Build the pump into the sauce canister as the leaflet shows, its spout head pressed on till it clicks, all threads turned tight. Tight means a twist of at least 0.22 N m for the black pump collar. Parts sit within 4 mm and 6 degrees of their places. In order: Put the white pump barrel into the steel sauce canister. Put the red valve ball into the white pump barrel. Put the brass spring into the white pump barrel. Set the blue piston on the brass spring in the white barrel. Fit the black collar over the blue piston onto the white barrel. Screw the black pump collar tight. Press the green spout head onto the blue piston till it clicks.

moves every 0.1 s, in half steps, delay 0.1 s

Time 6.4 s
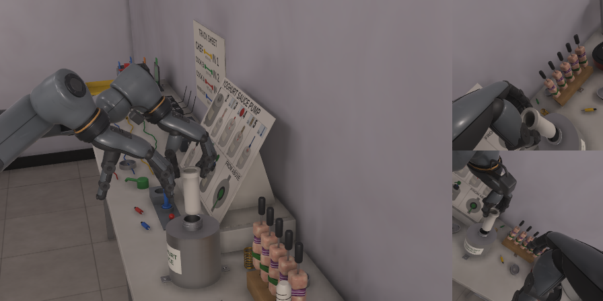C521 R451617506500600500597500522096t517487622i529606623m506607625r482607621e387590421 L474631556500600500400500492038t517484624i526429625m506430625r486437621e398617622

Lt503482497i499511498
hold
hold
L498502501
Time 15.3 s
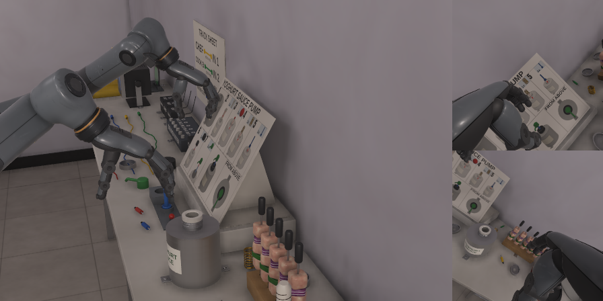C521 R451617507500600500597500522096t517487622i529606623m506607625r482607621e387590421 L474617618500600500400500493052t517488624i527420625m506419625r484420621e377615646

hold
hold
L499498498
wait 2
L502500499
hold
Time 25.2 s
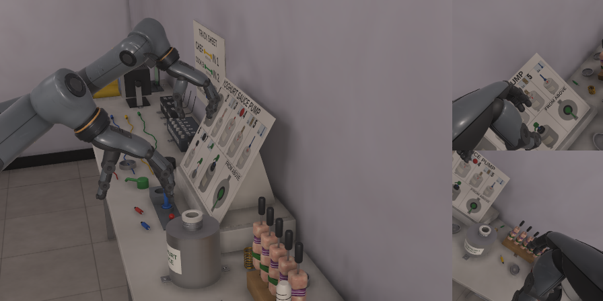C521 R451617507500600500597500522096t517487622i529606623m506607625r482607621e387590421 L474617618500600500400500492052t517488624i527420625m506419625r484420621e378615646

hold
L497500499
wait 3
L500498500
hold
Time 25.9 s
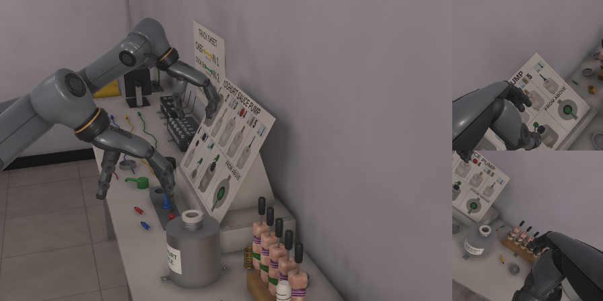C521 R451617507500600500597500522096t517487622i529606623m506607625r482607621e387590421 L474617618500600500400500493052t517488624i527420625m506419625r484420621e377615646

hold
hold
L500500500
hold
hold
L500502500
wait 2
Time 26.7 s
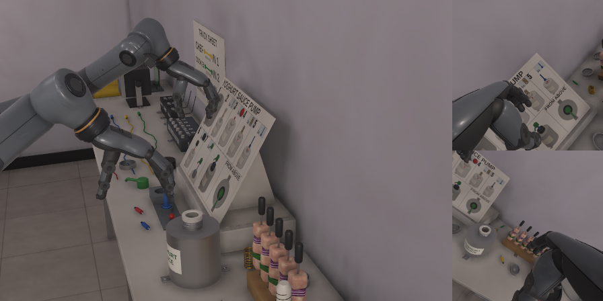C521 R451617507500600500597500522096t517487622i529606623m506607625r482607621e387590421 L474617618500600500400500493052t517488624i527420625m506419625r484420621e377615646

hold
hold
L500498500
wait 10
L499500498
hold
hold
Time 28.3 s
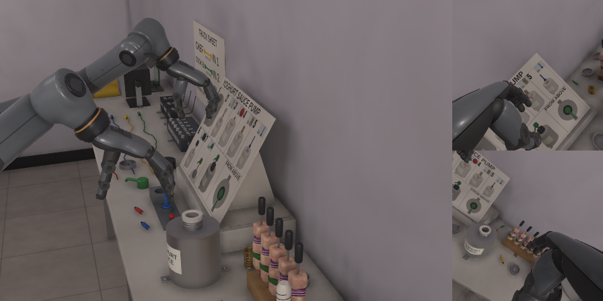C521 R451617507500600500597500522096t517487622i529606623m506607625r482607621e387590421 L474617618500600500400500493052t517488624i527420625m506419625r484420621e378615646

hold
L499500503
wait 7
L502500499
hold
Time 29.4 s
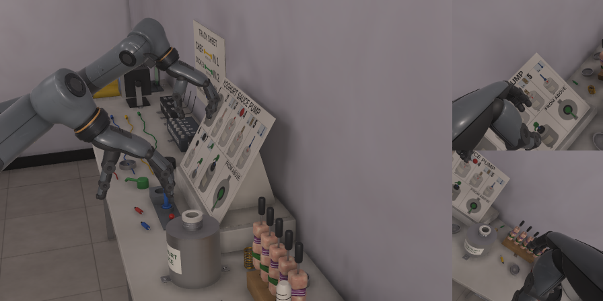C521 R451617507500600500597500522096t517487622i529606623m506607625r482607621e387590421 L474617618500600500400500493052t517488624i527420625m506419625r484420621e377615646

hold
hold
L497498499
hold
hold
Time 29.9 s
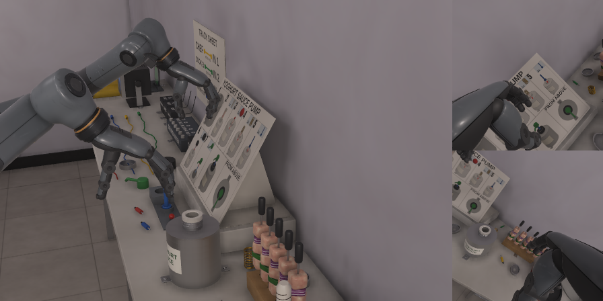C521 R451617507500600500597500522096t517487622i529606623m506607625r482607621e387590421 L474617618500600500400500493052t517488624i527420625m506419625r484420621e378615646

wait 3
L500500500
hold
hold
L500500500
hold
hold
L500502500
hold
L500500500
hold
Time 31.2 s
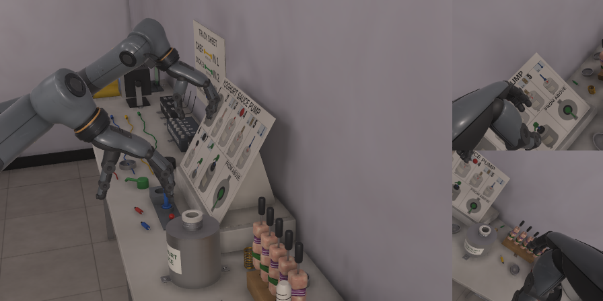C521 R451617507500600500597500522096t517487622i529606623m506607625r482607621e387590421 L474617618500600500400500493052t517488624i527420625m506419625r484420621e378615646

hold
hold
L498498501
hold
L500498500
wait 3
L500502500
hold
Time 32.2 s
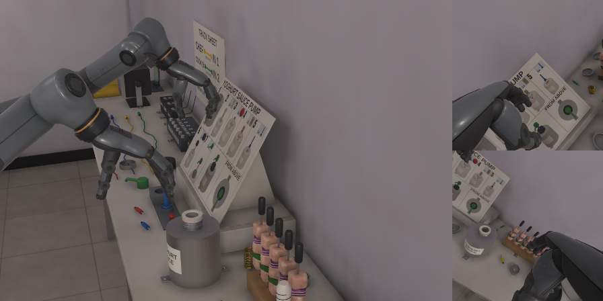C521 R451617507500600500597500522096t517487622i529606623m506607625r482607621e387590421 L474617618500600500400500493052t517488624i527420625m506419625r484420621e378615646

hold
hold
L497498499
hold
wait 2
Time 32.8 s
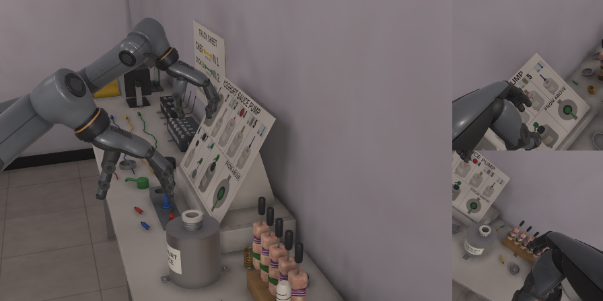C521 R451617507500600500597500522096t517487622i529606623m506607625r482607621e387590421 L474617618500600500400500493052t517488624i527420625m506419625r484420621e377615646

hold
L501500502
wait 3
L501500497
hold
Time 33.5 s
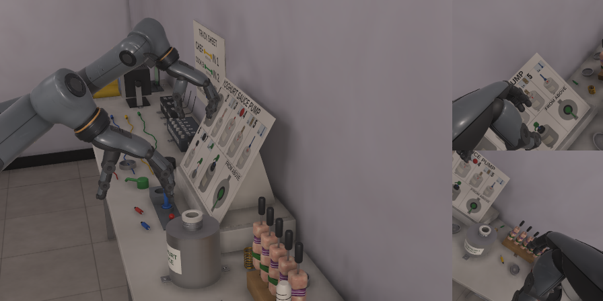C521 R451617507500600500597500522096t517487622i529606623m506607625r482607621e387590421 L474617618500600500400500493052t517488624i527420625m506419625r484420621e377615646

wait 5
L498498501
hold
hold
hold
hold
L500502500
hold
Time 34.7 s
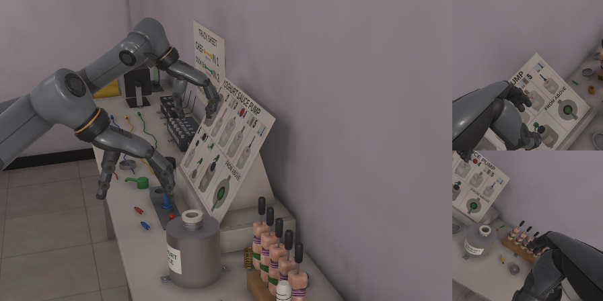C521 R451617507500600500597500522096t517487622i529606623m506607625r482607621e387590421 L474617618500600500400500493052t517488624i527420625m506419625r484420621e378615646

hold
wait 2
L500498500
hold
hold
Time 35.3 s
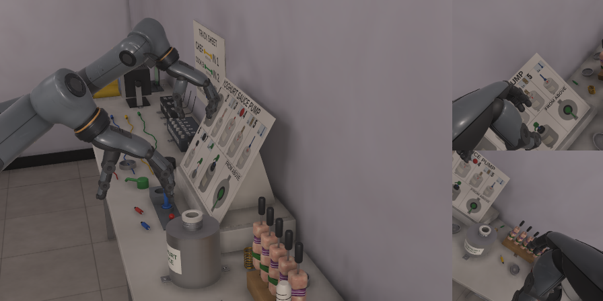C521 R451617507500600500597500522096t517487622i529606623m506607625r482607621e387590421 L474617618500600500400500493052t517488624i527420625m506419625r484420621e378615646

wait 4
L499502498
hold
hold
hold
L499498503
hold
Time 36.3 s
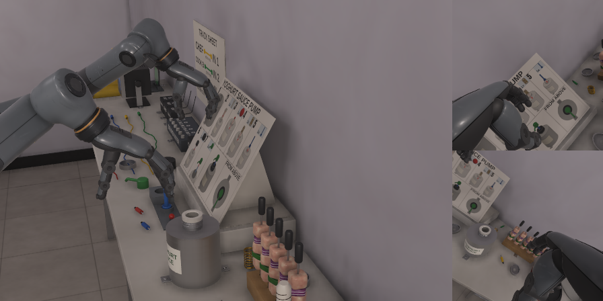C521 R451617507500600500597500522096t517487622i529606623m506607625r482607621e387590421 L474617618500600500400500493052t517488624i527420625m506419625r484420621e378615646

L501498502
hold
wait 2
L499500498
Le498494501
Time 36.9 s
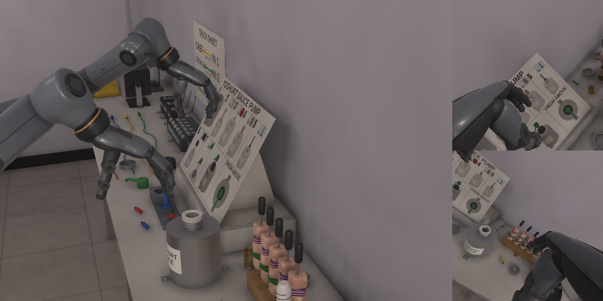C521 R451617507500600500597500522096t517487622i529606623m506607625r482607621e387590421 L474617618500600500400500492052t517488624i527420625m506419625r484420621e378615646

L499500498
hold
hold
hold
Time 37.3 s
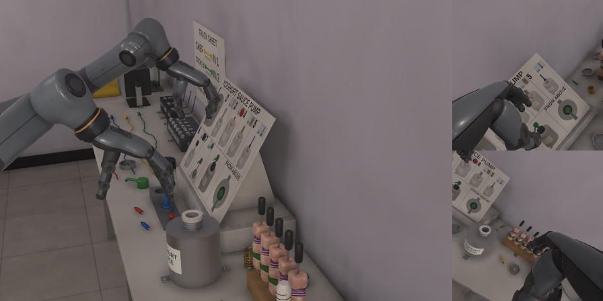C521 R451617507500600500597500522096t517487622i529606623m506607625r482607621e387591421 L474617618500600500400500493052t517488624i527420625m506419625r484420621e377614646

hold
hold
hold
L499502503
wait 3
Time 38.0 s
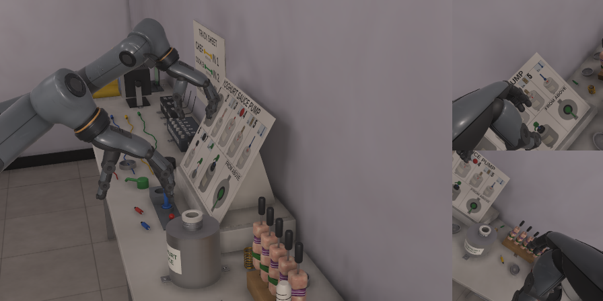C521 R451617507500600500597500522096t517487622i529606623m506607625r482607621e387591421 L474617618500600500400500493052t517488624i527420625m506419625r484420621e377614647

L501498497
hold
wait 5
L501500502
hold
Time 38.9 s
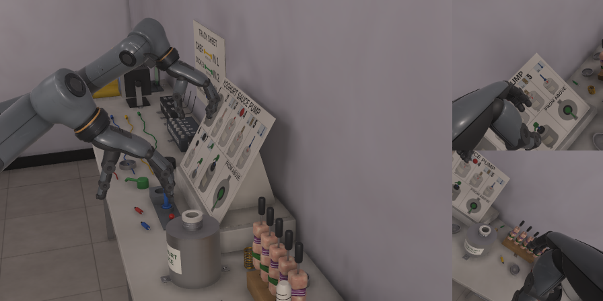C521 R451617507500600500597500522096t517487622i529606623m506607625r482607621e387591421 L474617618500600500400500493052t517488624i527420625m506419625r484420621e377614646

hold
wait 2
L497498499
hold
hold
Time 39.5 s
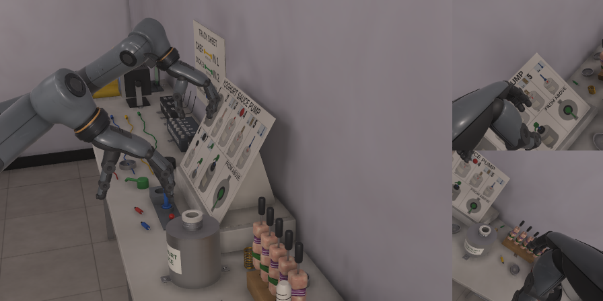C521 R451617507500600500597500522096t517487622i529606623m506607625r482607621e387591421 L474617618500600500400500493052t517488624i527420625m506419625r484420621e377614646

hold
L502502499
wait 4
L498498501
hold
hold
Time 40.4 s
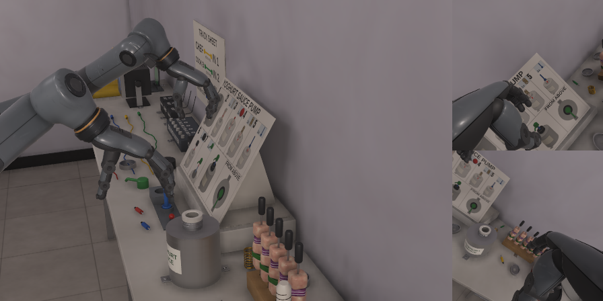C521 R451617507500600500597500522096t517487622i529606623m506607625r482607621e387591421 L474617618500600500400500492052t517488624i527420625m506419625r484420621e377614646

hold
L500500500
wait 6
L501502497
hold
L500500500
hold
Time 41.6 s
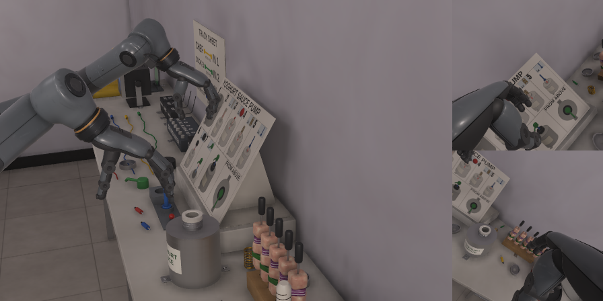C521 R451617507500600500597500522096t517487622i529606623m506607625r482607621e387591421 L474617618500600500400500493052t517488624i527420625m506419625r484420621e377614646

hold
hold
L498498501
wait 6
L489504501500498500500t500495500i500505500m500506500r500505500
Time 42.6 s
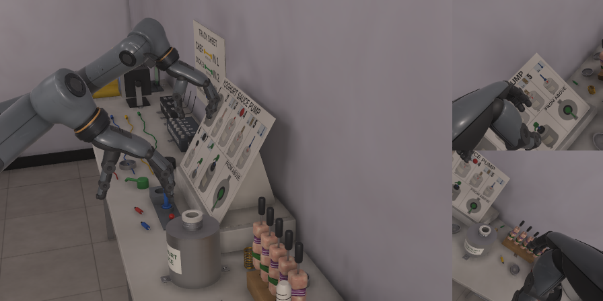C521 R451617507500600500597500522096t517487622i529606623m506607625r482607621e387591421 L474617618500600500400500493052t517488624i527420625m506419625r484420621e377614646

L477514504500496500500
L463542504500494500500t500495500i499506500m500506500r500505500
L455568504500490500500t500499500i500502500m500501500
L457584505500488500500t501495499i500504499m500502499
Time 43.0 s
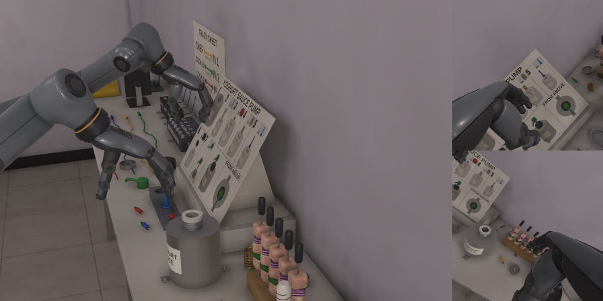C521 R451617506500600500597500522096t517487622i529606623m506607625r482607621e387591421 L468624618500600500401500489041t517483624i526425625m506425625r485425621e370619652

L463590504498488501500t500499500i500501500m500501500
L467592502498488501500t500497500i500502500m500502500
L470592500500486500500t500500501i500499500m500500501e454528516
L474594503500486500500m500499500e463522511
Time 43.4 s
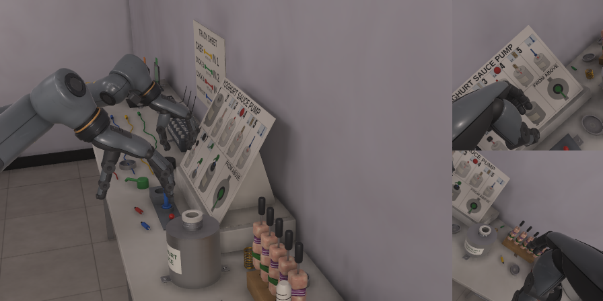C521 R451617507500600500597500522096t517487622i529606623m506607625r482607621e387590421 L460643619500600500402500479036t517480624i526427625m506427625r485426621e359626656

L479596503500488500500m500499500
L483598502500488500500t500500499
L488594500500488500500
L493588499499488503500
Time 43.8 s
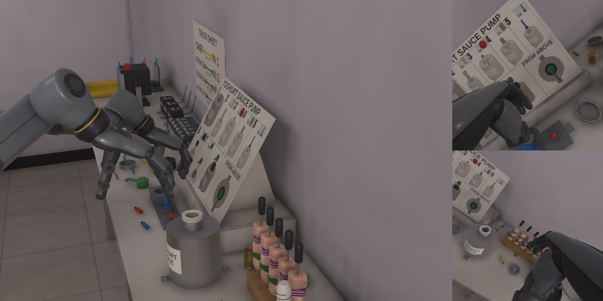C521 R451617507500600500597500522096t517487622i529606623m506607625r482607621e387591421 L456662620501600500404501470038t517480624i526426625m506426625r485426621e354631657

L496574500500492500500
L497554499500494500500
L498536501
L500518500
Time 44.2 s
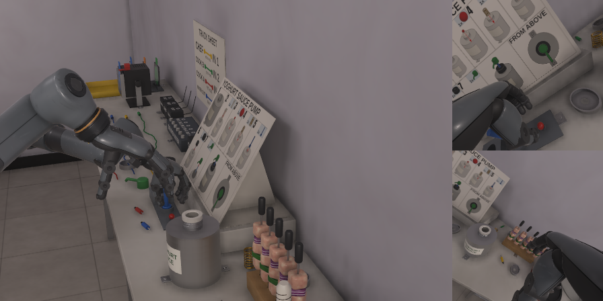C521 R451617507500600500597500522096t517487622i529606623m506607625r482607621e387590421 L454679620500600500407500464038t517480623i526426625m506426625r485426621e352639656

hold
hold
hold
L498508501t500496501i500505500m500506500r500505500
L497518499
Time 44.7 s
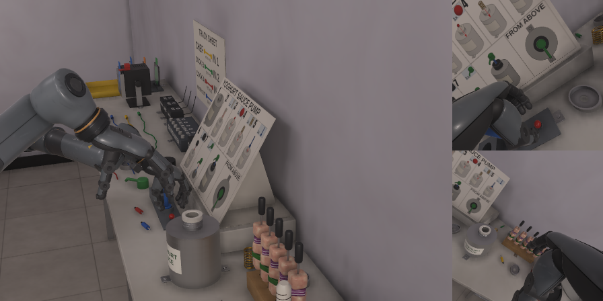C521 R451617507500600500597500522096t517487622i529606623m506607625r482607621e387590421 L454681620500600500407500464038t517480623i526426625m506426625r485426621e352639656

L499528498t500496500i500505500m500506499r500505500
L500530500t500495500i500505500m500506500r500505500
L500524500t500495500i500505500m500505500r500505500
L500518500t500495500i500505500m500505500r500505500
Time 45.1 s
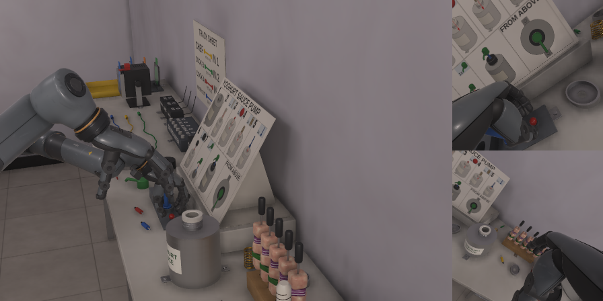C521 R451617507500600500597500522096t517487622i529606623m506607625r482607621e387590421 L454687620500600500407500464024t517474624i525433625m506434625r486433621e351642655

Lt500495500i500505500m500506500r500506500
Lt500495500i500505500m500505500r500506500
Lt500495500i499505500m500505500r501506500
Lt500495500i499505500m500506500r501506500
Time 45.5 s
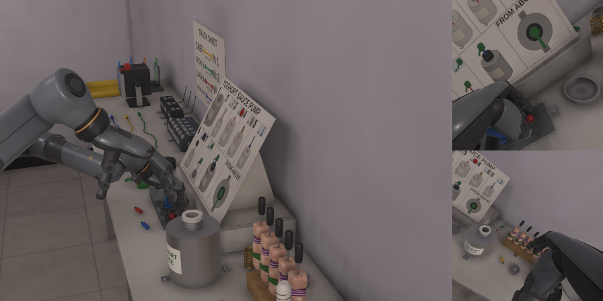C521 R451617507500600500597500522096t517487622i529606623m506607625r482607621e387590421 L454688620500600500407500464013t517469624i525439625m506440625r486439621e351643655

Lt500500499i500501500m500506500r501506500
Lt500500499m500506499r501506500
Lt500493498i500504499m500500499
Lt501488497i499506498m500499499
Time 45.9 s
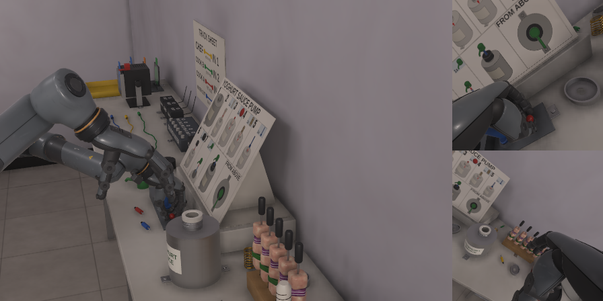C521 R451617507500600500597500522096t517487622i529606623m506607625r482607621e387590421 L454688620500600500407500464009t517469624i525440625m506447625r487447621e351643655

hold
Lt501491498i499507498m500501499
L500496500m500502499
L499476498
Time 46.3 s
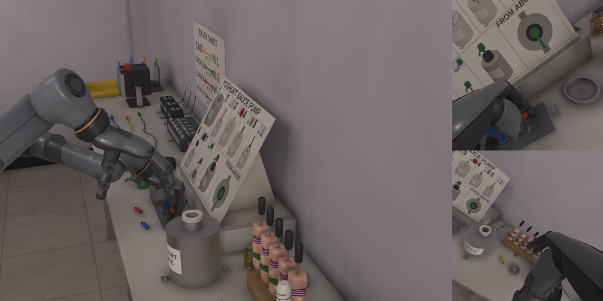C521 R451617507500600500597500522096t517487622i529606623m506607625r482607621e387590421 L454688620500600500407500464000t517460622i524446624m506445624r487449621e351643655

L500450496t500497499e506474506
L503424485500502500500t500501502i500502501m500503501
L509406470500504500500
L514408451500506500500t500500501
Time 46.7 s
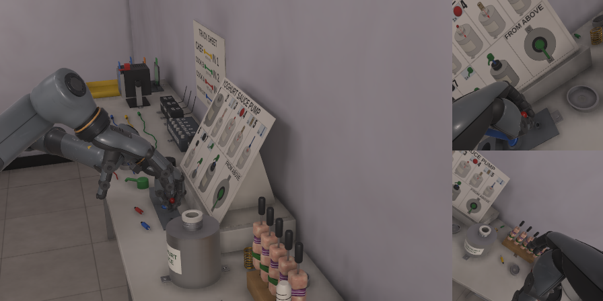C521 R451617507500600500597500522096t517487622i529606623m506607625r482607621e387590421 L455675617500600500407500464000t517460623i524446625m506447625r487449621e355637656

L519414435500506500500i500502499
L524426423500506500500t501494498i500505498m500502499
L527434417500506500500t501490497i499506498m500503498
L526444410500506500500t501490497i499506498e577480458
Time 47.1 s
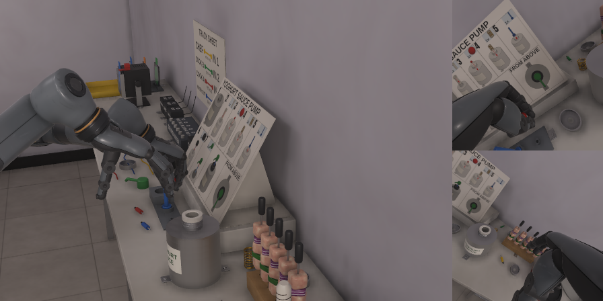C521 R451617507500600500597500522096t517487622i529606623m506607625r482607621e387590421 L459658602500600500405500469000t517459623i524448624m506449625r487449621e369634649

L528450405500506500500
L528460402500506500500
L529466399500506500500
L531474399500506500500
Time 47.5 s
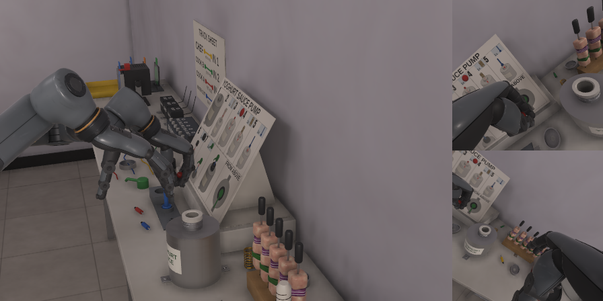C521 R451617507500600500597500522096t517487622i529606623m506607625r482607621e387590421 L465647581500600500404500473000t517458623i524448625m506450624r487449621e386630637

L531484399500506500500
L528502405499504498500
L523520421499504498500e533494448
L513530454
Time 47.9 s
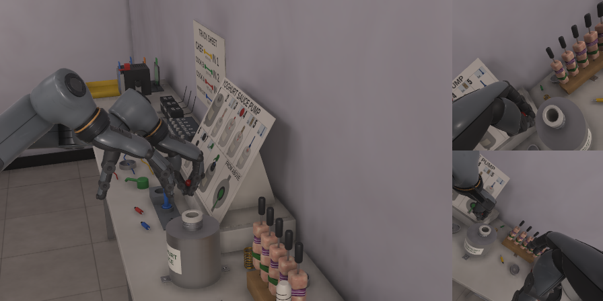C521 R451617506500600500597500522096t517487622i529606623m506607625r482607621e387590421 L471646560500600500403500477000t517458623i524448625m506450624r487449621e396628622

L504532486
L498522501
hold
hold
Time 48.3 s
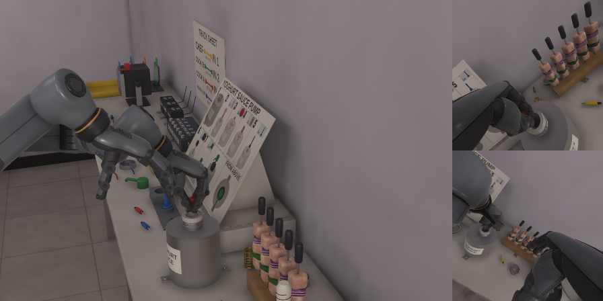C521 R451617507500600500597500522096t517487622i529606623m506607625r482607621e387590421 L472651556500600500403500478000t517458623i524448625m506450624r487449621e397630621

hold
L499500498
L498498496
hold
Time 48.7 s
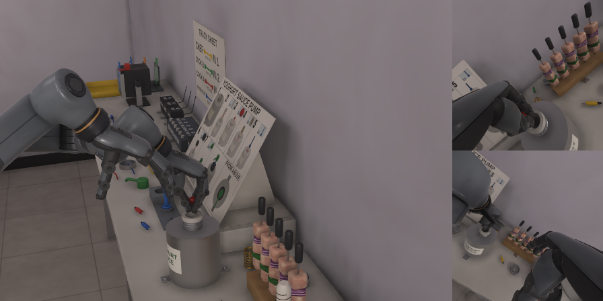C521 R451617507500600500597500522096t517487622i529606623m506607625r482607621e387590421 L472651556500600500403500478000t517458623i524448625m506450624r487449621e396630622

hold
L499500498
hold
Rt500502501i500498501m500497500r500497500
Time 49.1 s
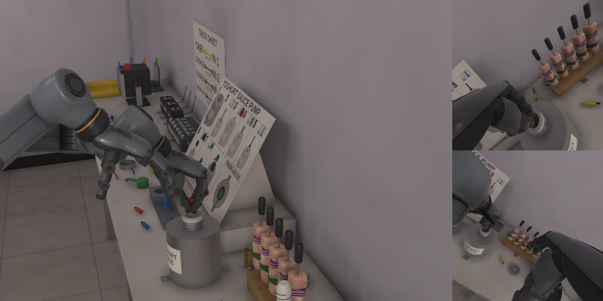C521 R451617507500600500597500522096t517487622i529606623m506607625r482607621e387590421 L472651555500600500403500478000t517458623i524448625m506450624r487449621e397630621

Rt500508502i499492501m500492500r501492500 Lt501499499i500499500m500496501r499494500
Rt500511501i499489501m500488500r501488500 Lt500513501i501487501m500486501r499487500
Rt500510501i499488500m500488500r501489500 Lt500522501i502481500m500482501r498483500
R501496502t500512500i499489500m500488500r501488500 L499496503t500521501i502481500m500482500r498483500
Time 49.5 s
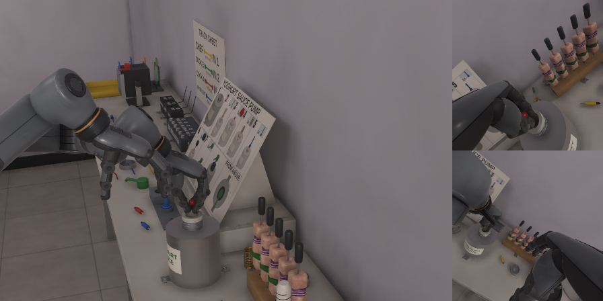C521 R451617507500600500597500522083t517497624i528596625m506597625r483596621e387590421 L472651555500600500403500478007t517464623i525441625m506441625r486440621e397630621

R509484511500498500500t500512500i499488500m500488500r501488500 L498480508m500488500
R520472523500496500500t500511500i499488500m500488500r501488500 L493464520
R543480545500492500500t500509500i500495500m500495500r500495500 L486462549
R562498566500488500500t500503500i500496500m500495500r500496500e575502550 L479468578
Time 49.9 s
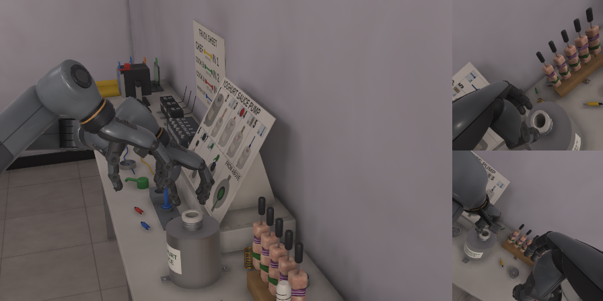C521 R456613511500600500597500526053t517511624i527580625m506582625r484581621e395590426 L470645560500600500403500478039t517481624i526426625m506426625r485426621e395628625

R569518576500484500500t500503500 L476480593
R570528578499484498500t500503500i500497500m500498500 L472490598
R567536573501484497500t501518498i499489499m500495499r500499500 L472496598
R565542569502482499500t500502500i500499500m500499500 L471498596e438498562
